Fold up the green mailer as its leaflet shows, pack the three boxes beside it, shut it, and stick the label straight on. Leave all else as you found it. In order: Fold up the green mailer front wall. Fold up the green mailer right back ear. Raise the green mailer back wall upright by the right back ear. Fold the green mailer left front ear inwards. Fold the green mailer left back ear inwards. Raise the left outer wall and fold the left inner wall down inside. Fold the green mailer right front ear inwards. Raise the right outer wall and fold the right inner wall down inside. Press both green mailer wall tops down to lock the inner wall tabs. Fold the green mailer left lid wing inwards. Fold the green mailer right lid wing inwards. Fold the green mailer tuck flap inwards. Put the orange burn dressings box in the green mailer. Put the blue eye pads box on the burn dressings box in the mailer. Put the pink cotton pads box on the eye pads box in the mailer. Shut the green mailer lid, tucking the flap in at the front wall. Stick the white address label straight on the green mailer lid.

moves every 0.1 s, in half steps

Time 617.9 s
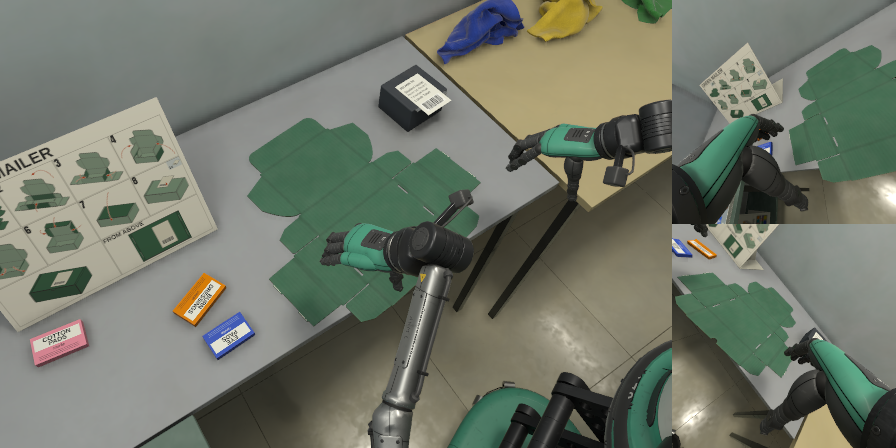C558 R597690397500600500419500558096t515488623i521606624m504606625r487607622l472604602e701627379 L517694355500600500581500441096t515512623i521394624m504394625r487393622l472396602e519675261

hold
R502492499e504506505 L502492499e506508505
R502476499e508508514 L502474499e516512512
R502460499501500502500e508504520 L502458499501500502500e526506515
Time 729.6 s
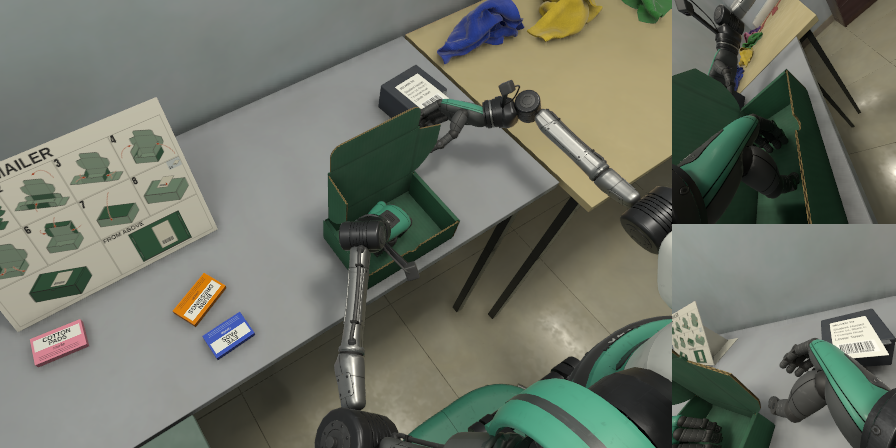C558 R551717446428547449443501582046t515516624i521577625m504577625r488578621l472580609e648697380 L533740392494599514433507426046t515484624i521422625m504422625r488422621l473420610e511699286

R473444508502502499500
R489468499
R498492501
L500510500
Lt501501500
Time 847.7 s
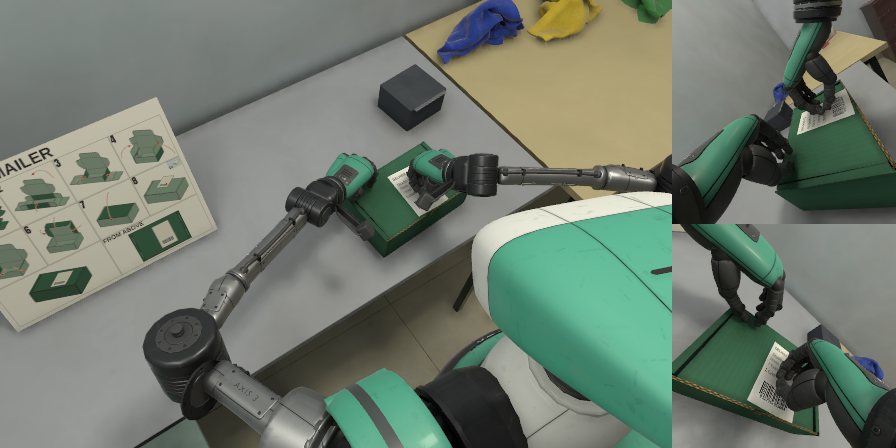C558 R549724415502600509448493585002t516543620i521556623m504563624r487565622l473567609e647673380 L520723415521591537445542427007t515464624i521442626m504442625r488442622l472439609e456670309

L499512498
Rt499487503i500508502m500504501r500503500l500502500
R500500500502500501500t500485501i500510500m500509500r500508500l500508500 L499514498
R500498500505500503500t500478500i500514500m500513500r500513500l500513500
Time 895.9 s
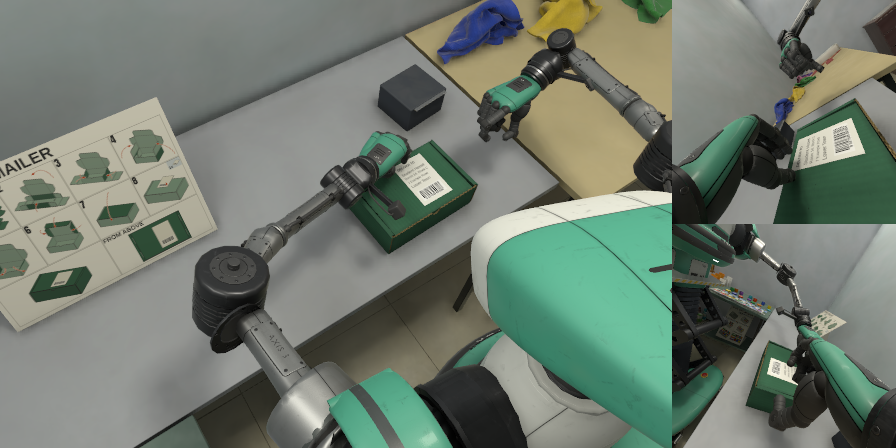C558 R585705433474588460420457458030t516516607i516578608m506544574r490541566l479539559e639663388 L538720428528586543445551434020t511477626i521442626m504442625r488442622l472439609e469659327

L499500498498500501500t504494500
Lt504493499
L502498499t503491498
Lt501492498
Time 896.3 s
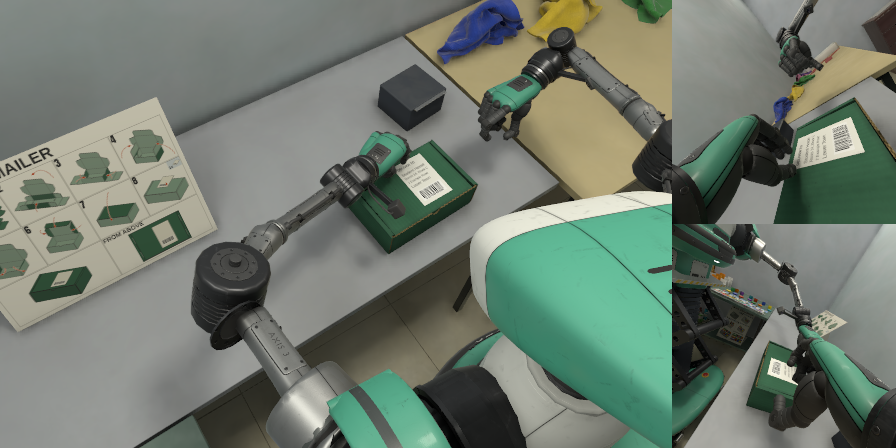C558 R585705433474588459420457457030t516516607i516578608m506544574r490541566l479539559e639663388 L538720428528586542445550433012t515469626i521442626m504442625r488442622l472439609e469658327

hold
hold
R501500498
hold
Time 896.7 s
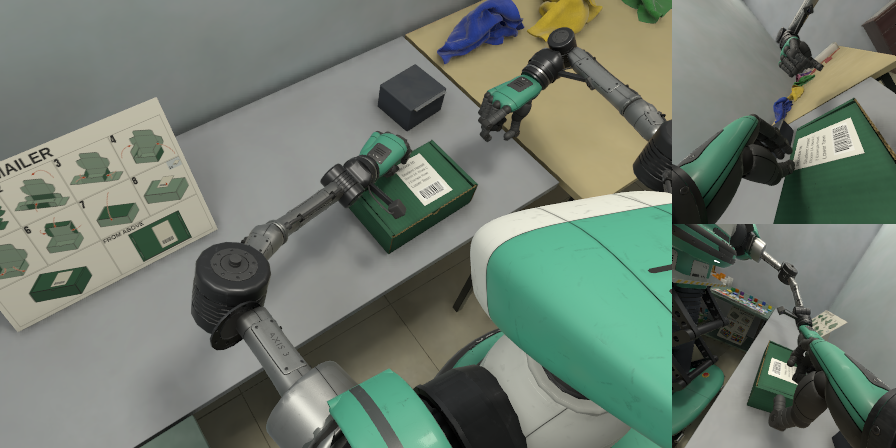C558 R585705432475588459420457457030t516516607i516578608m506544574r490541566l479539559e639663388 L538720428528586542445550433007t515465625i521442626m504442625r488442622l472439609e469658327

hold
hold
L529500518493500504500
L552500534486500510500
L545504532488500510500
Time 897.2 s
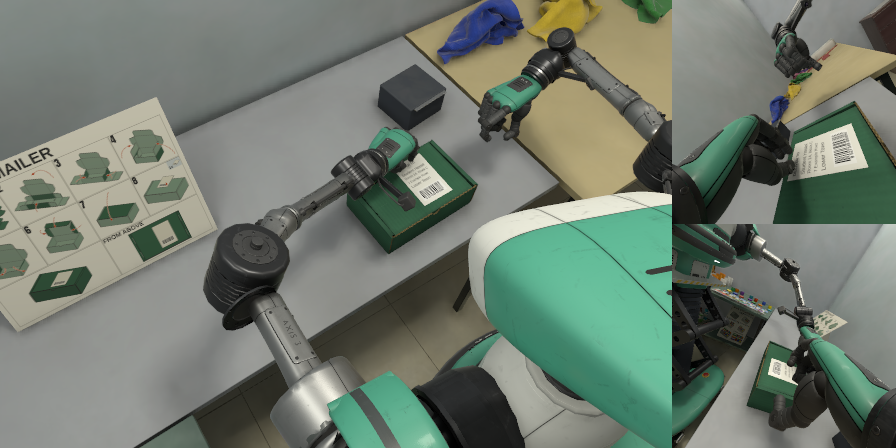C558 R585705432475588460420457457030t516516607i516578608m506544574r490541566l479539559e639663388 L544721431525589538443545431007t515465625i521442626m504442625r488442622l472439609e477651334

L525512520494500506500
R499498498 L509518508497500503500
L501518502
L498516499
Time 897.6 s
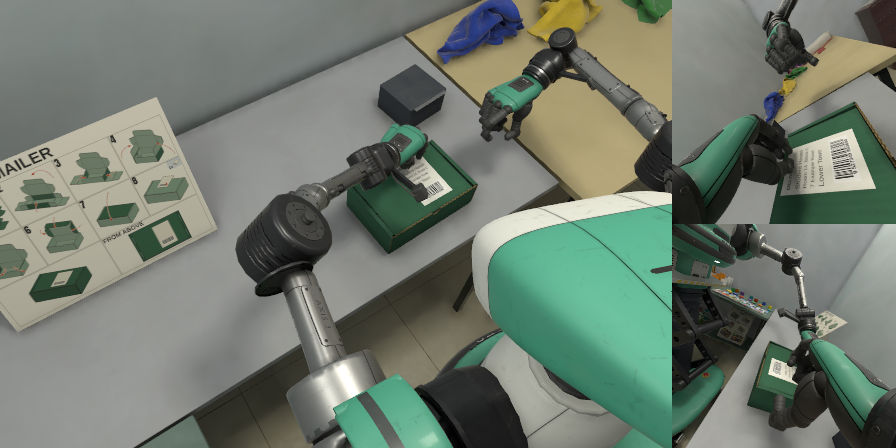C558 R585705432475588460420457457030t516516607i516578608m506544574r490541566l479539559e639663388 L547723434523591535442541430004t516461624i521442626m504442625r488442622l472439609e486646338

L500510500
L501498502t499506502
L502486499
L512488486t499506502
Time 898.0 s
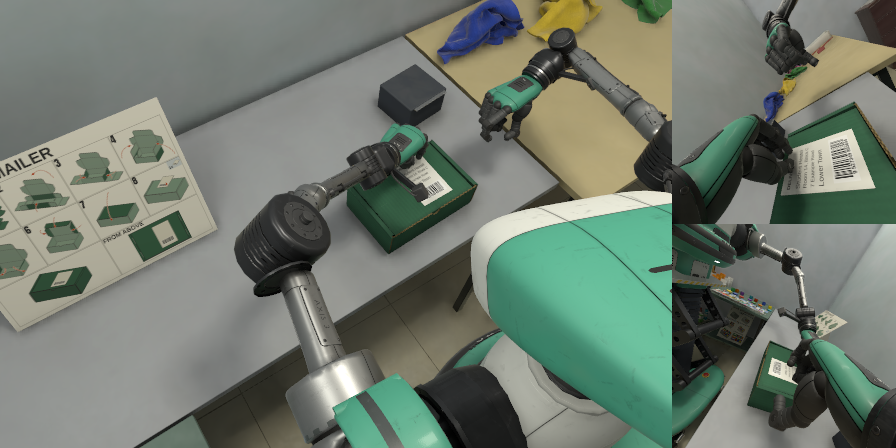C558 R585705433475588459420457457030t516516607i516578608m506544574r490541566l479539559e639663388 L548722434522591534442541429007t515464625i521442626m504442625r488442622l472439609e485645338

L521494473t500502500
L517500472t501499499
L509504481
L507512489
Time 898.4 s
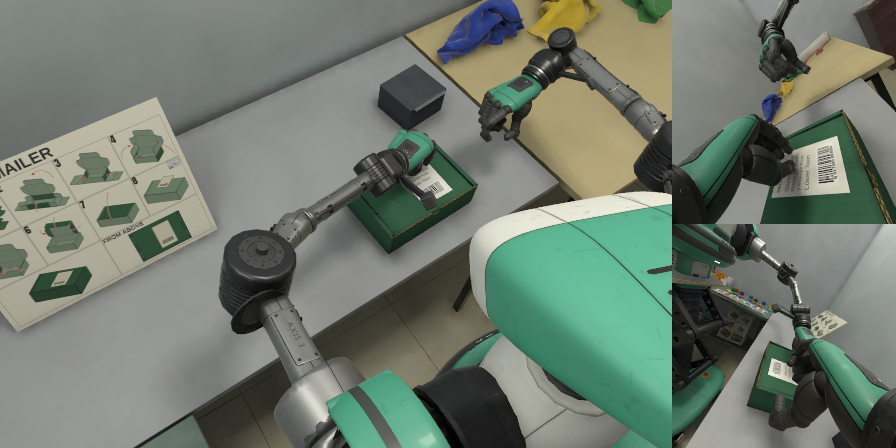C558 R585705432475588460420457457030t516516607i516578608m506544574r490541566l479539559e639663388 L551722428522591535442541429007t515465624i521442626m504442625r488442622l472439609e477660332

L503518497
L502514499
L501510498
L502496499t500504502
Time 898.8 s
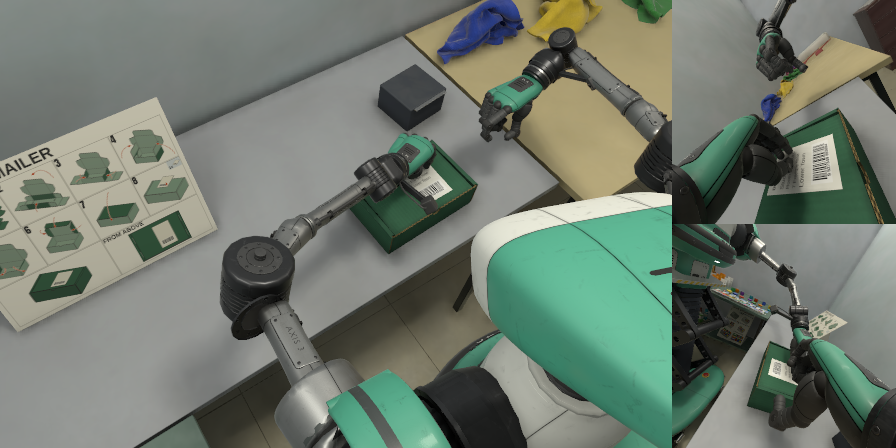C558 R585705432475588460420457457030t516516607i516578608m506544574r490541566l479539559e639663388 L551723428522591535442541429003t515461623i521442626m504442625r488442622l472439609e476662332

L504484499
L510486486t500504502
L519494473t500500499
L518502471t500499499
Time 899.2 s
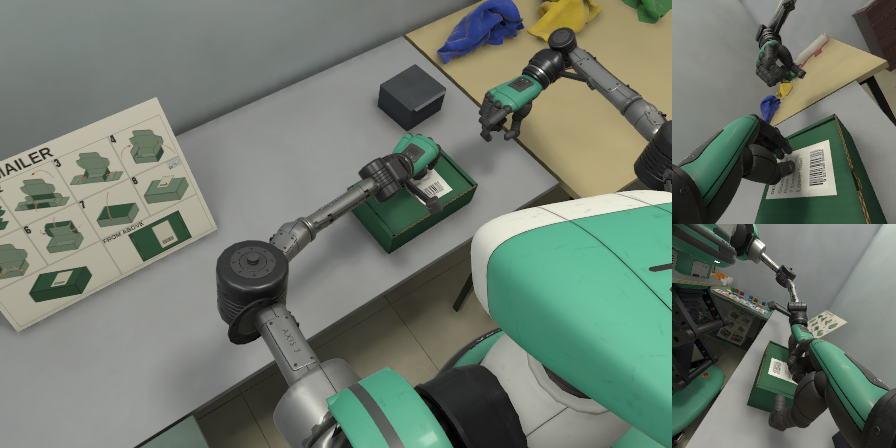C558 R585705432475588459420457457030t516516607i516578608m506544574r490541566l479539559e639663388 L553721425522591535442541429008t515465625i521442626m504442625r488442622l472439609e475664330

L514506479
L507514489
L503518497
L502512499
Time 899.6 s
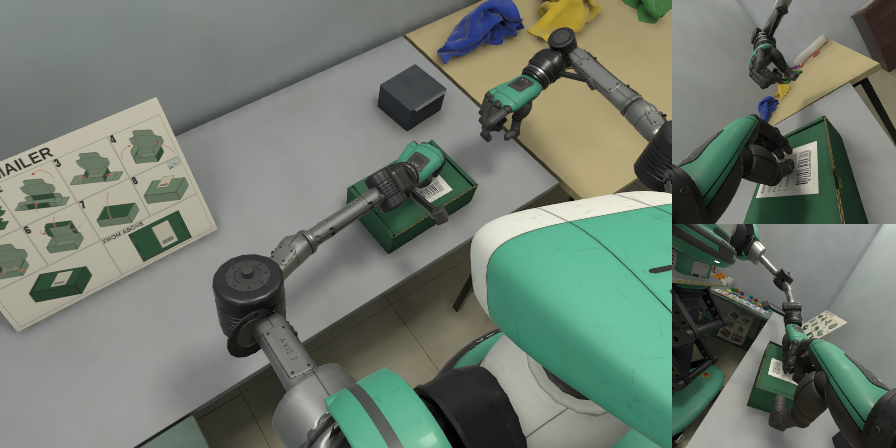C558 R585705432475588459420457457030t516516607i516578608m506544574r490541566l479539559e639663388 L555723422522591535443541429005t515462623i521442626m504442625r488442622l472439609e474668328

L500508500t500502501
L501496502
L502484499t501504502
L510484486
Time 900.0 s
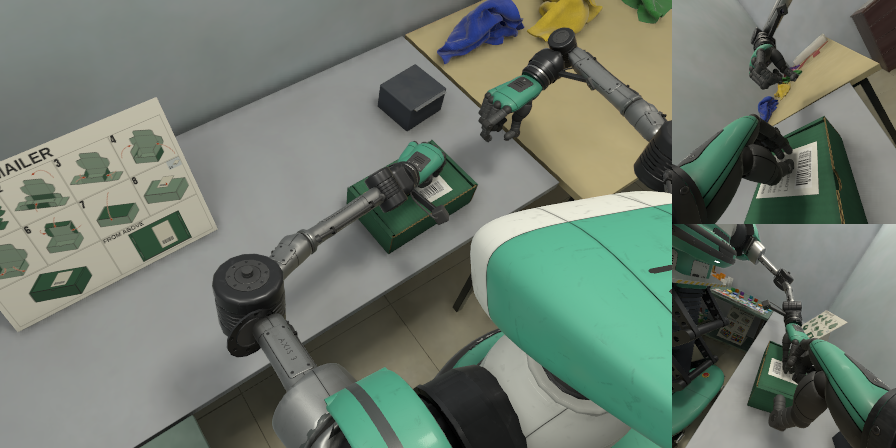C558 R585705432475588459420457457030t516516607i516578608m506544574r490541566l479539559e639663388 L555722422522591535442541429007t515464624i521442626m504442625r488442622l472439609e474668328

L518490476
L519502473t500499500
L514508479t500499499
L509514487
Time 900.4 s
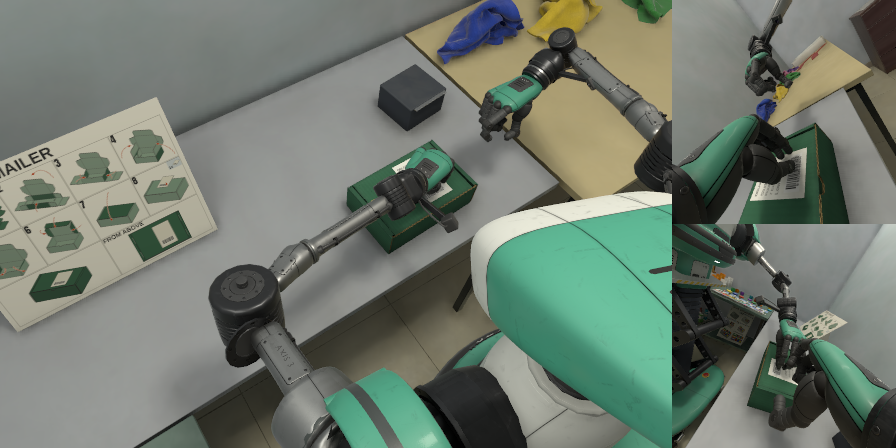C558 R585705432475588459420457457030t516516607i516578608m506544574r490541566l479539559e639663388 L559722417522591535442541429007t515464625i521442626m504442625r488442622l472439609e473672326

L503518497
hold
hold
L500494500t500503501
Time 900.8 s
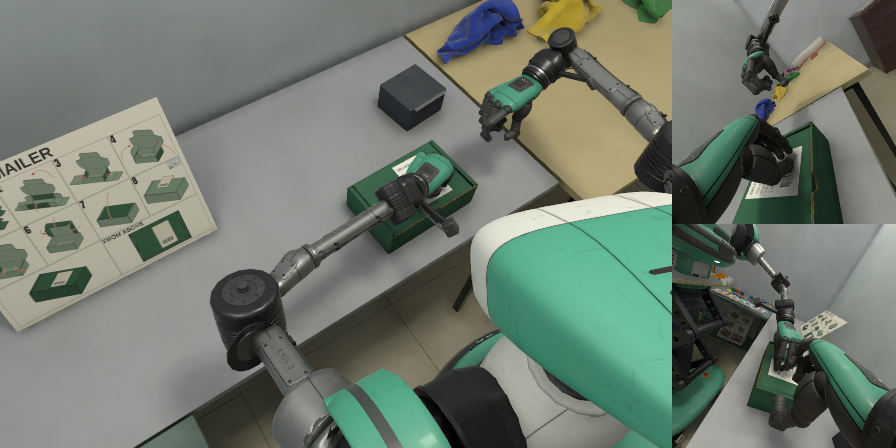C558 R585705432475588460420457457030t516516607i516578608m506544574r490541566l479539559e639663388 L559724417522591535443542429004t515461623i521442626m504442625r488442622l472439609e473674326

L503482503t500504502
L517482514
L531496520t500501500
L526512517t500499500
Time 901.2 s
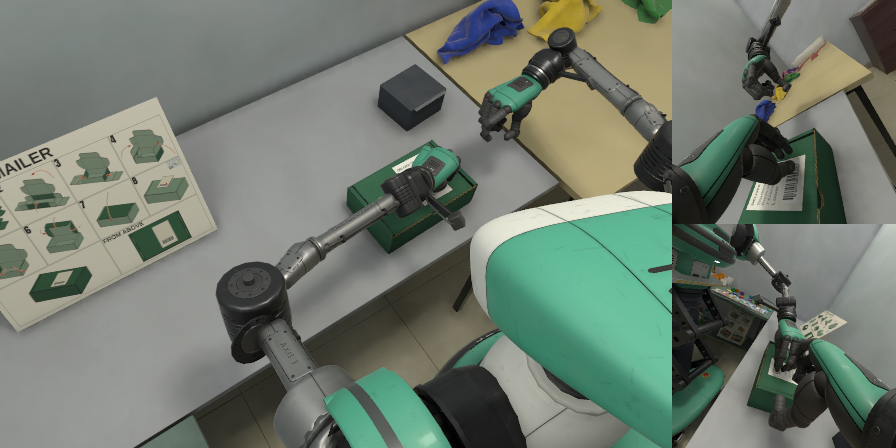C558 R585705432475588459420457457030t516516607i516578608m506544574r490541566l479539559e639663388 L562721418522591535443541429008t515465625i521442626m504442625r488442622l472439609e476673328

L511522509
L501516502t500499500
hold
Lt500504501
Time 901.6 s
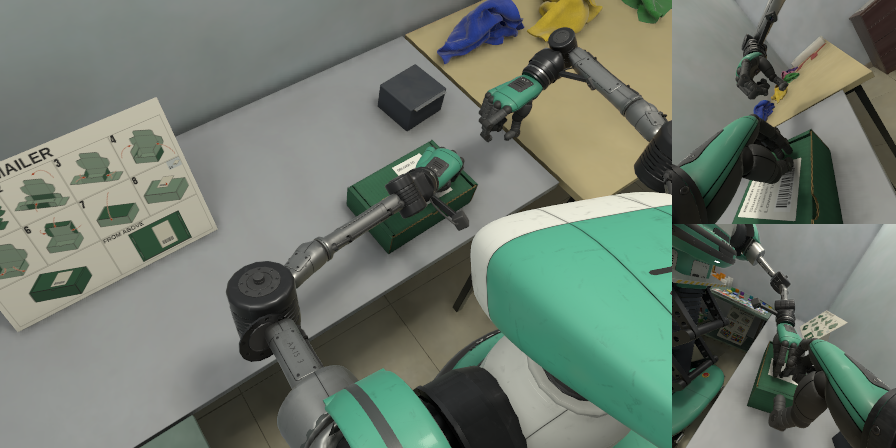C558 R585705432475588460420457457030t516516607i516578608m506544574r490541566l479539559e639663388 L564723420523591535443541429003t515460624i521442626m504442625r488442622l472439609e478674329

Lt500505501
L500504500t500509501i500498500m500498500r500497500l500498500
L500490500t500516501i500492500m500492501r500491500l500492500
L498472499t500524501i500487500m500487501l500488500
